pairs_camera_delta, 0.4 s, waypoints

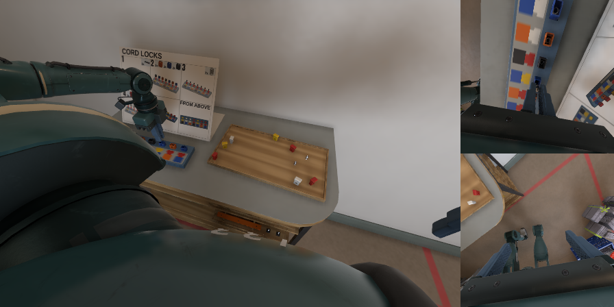R 336 129 219, 0 67 74, 77 47 -43, 110. L -257 -62 658, 1 67 74, 27 -71 65, 8. Base. Head 40 48. Camera 1281, 0 -67 -74

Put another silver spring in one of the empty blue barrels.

R: position x=+0 y=+0 z=+0 | L: position x=+0 y=+8 z=+9 rotation rx=-0.1 ry=+0.0 rz=-0.1 grip=-8 | base forward=+0 left=+0 turn_left=+0.0
